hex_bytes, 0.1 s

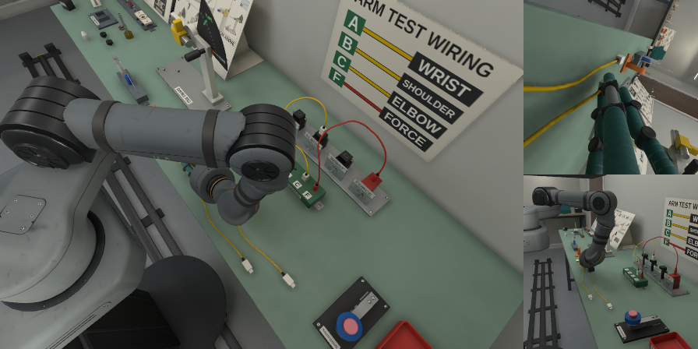R -214 669 424, -58 45 68, -81 -44 -40, 19. Base. Camera 706, 1 87 49, 100 -1 0

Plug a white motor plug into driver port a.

7F68037F7800800800EB8800800800
